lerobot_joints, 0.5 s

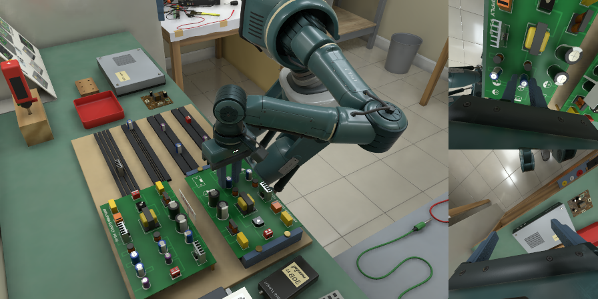R joints 117 55 -98 112 -71 97 -122, 401 -229 208, 0 0 -100, 0 100 0, 110. L joints -53 69 58 122 -99 99 127, 273 471 62, 0 0 -100, 93 38 0, 25. Torso joints 335. Base. Camera 372 1035 656, -12 -74 -66, -99 15 0
{"right_j1.pos": 116.6, "right_j2.pos": 54.6, "right_j3.pos": -98.3, "right_j4.pos": 112.4, "right_j5.pos": -70.7, "right_j6.pos": 96.6, "right_j7.pos": -122.2, "right_grip.pos": 100, "left_j1.pos": -53.1, "left_j2.pos": 69.1, "left_j3.pos": 58.3, "left_j4.pos": 122.3, "left_j5.pos": -98.8, "left_j6.pos": 99.3, "left_j7.pos": 126.6, "left_grip.pos": 22, "t1.pos": 334.9, "forward.pos": 0.0, "left.pos": 0.0, "turn_left.pos": 0.0}

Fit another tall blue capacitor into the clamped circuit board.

{"right_j1.pos": 116.5, "right_j2.pos": 54.6, "right_j3.pos": -98.3, "right_j4.pos": 112.4, "right_j5.pos": -70.7, "right_j6.pos": 96.6, "right_j7.pos": -122.2, "right_grip.pos": 100, "left_j1.pos": -50.5, "left_j2.pos": 71.4, "left_j3.pos": 62.2, "left_j4.pos": 122.3, "left_j5.pos": -94.5, "left_j6.pos": 105.5, "left_j7.pos": 126.8, "left_grip.pos": 25, "t1.pos": 334.8, "forward.pos": 0.0, "left.pos": 0.0, "turn_left.pos": 0.0}
